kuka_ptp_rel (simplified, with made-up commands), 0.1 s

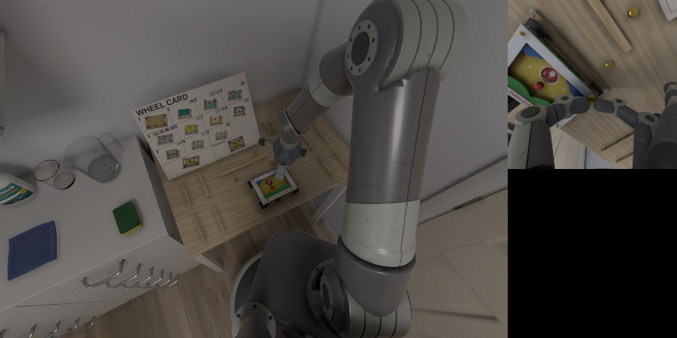R joints -21 38 9 121 -22 25 35, 451 222 49, 0 0 -100, 100 3 0, 5, tips 0 -16 154, 30 118 162, 0 12 156, -30 117 163. Torso joints 830. Base. Head 20 62. Camera -1 178 860, 44 16 -88, 35 -94 0

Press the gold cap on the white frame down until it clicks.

PTP_REL {A1 1.02, A2 -0.54, A3 1.13, A4 0.01, A5 -1.28, A6 0.90, A7 0.61}
GRIP(5.0)
SET_thumb({thumb_x 0.0, thumb_y 1.0, thumb_z -0.3})
